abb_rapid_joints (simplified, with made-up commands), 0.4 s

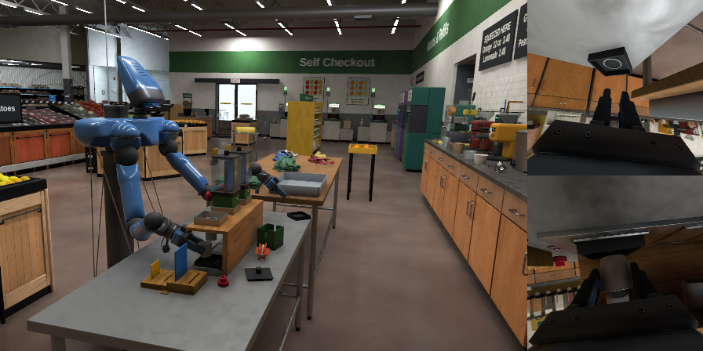R joints 45 25 93 49 -75 -50, 618 -527 69, 89 15 -44, -17 98 -2, 53. L joints -1 40 86 -13 -79 9, 783 251 128, 73 20 -65, -22 97 6, 18. Torso joints 423. Base. Camera 1207 -1912 634, -24 95 -18, 97 25 3
T_ROB_R: MoveAbsJ [45.3,24.8,92.9,49.3,-75.3,-49.7], v10, fine, tool0;
T_ROB_R: g_MoveTo 53.2;
T_ROB_L: MoveAbsJ [-1.1,40.3,86.4,-12.7,-78.9,8.9], v10, fine, tool0;
T_ROB_L: g_MoveTo 18.0;
Set_torso [422.6];
Set_base [0.0,0.0,0.0];

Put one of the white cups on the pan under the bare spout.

T_ROB_R: MoveAbsJ [45.0,25.0,92.6,49.1,-74.8,-49.7], v10, fine, tool0;
T_ROB_R: g_MoveTo 52.2;
T_ROB_L: MoveAbsJ [-4.9,41.5,76.3,-27.5,-75.4,30.9], v150, fine, tool0;
Set_base [0.0,0.1,0.0];
